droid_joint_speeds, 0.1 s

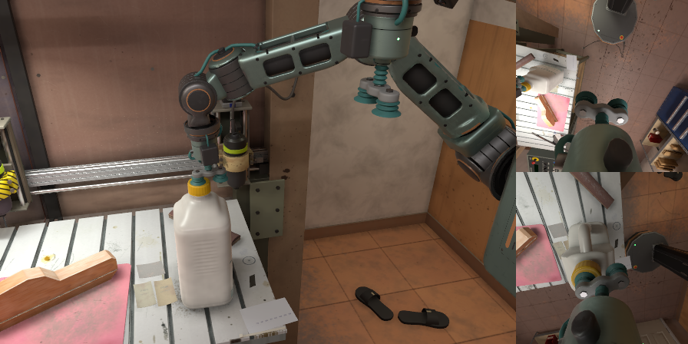R joints 137 6 -18 72 -15 -68 -99, 617 -382 272, -8 -2 -100, -99 -10 8, 0. L joints 156 -8 36 58 -45 -101 80, 455 -34 541, 0 0 -100, 0 100 0, 40. Torso joints 722. Camera 709 412 712, -21 -86 -47, -97 24 0

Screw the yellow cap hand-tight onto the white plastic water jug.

[0.03, 0.14, 0.35, 0.00, 0.54, -0.05, 1.07, 1.00, 0.01, 0.00, 0.00, 0.01, 0.00, 0.00, 0.00, 0.00, 0.000]
